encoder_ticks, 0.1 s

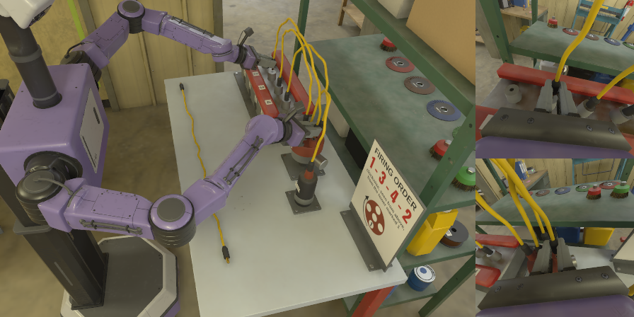R joints 88 25 94 76 31 44 40, 754 -27 204, 85 35 -40, 38 -92 -1, 15. L joints 114 61 52 92 19 37 75, 717 405 162, 91 13 -39, 14 -99 0, 15. Torso joints 730. Base. Camera 416 -791 935, 10 68 -73, 99 -14 1
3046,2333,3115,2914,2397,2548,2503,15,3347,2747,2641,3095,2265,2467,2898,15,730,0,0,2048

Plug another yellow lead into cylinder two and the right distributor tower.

3039,2332,3114,2913,2388,2542,2510,0,3333,2747,2645,3090,2249,2462,2913,0,730,0,0,2048
